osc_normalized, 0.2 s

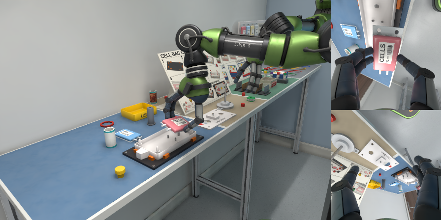R 292 -120 1002, 32 15 -94, -43 90 0, 123, tips 0 -71 145, 12 69 146, -12 69 147. L 467 213 966, 42 0 -91, -83 41 -38, 50, tips 0 33 144, 12 -34 146, -12 -34 146. Base. Camera 288 857 1248, 30 -89 -34, -95 -31 -5

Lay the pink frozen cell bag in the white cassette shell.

[-0.002, 0.000, 0.000, 0.000, 0.000, 0.000, -0.95, 0.000, 0.000, 0.000, 0.000, 0.000, 0.000, 0.000, 0.000, 0.000, -0.002, 0.000, 0.001, 0.000, 0.000, 0.000, 0.44, 0.000, 0.000, 0.000, 0.000, 0.000, 0.000, 0.000, 0.000, 0.000, -0.004, -0.001, 0.000]
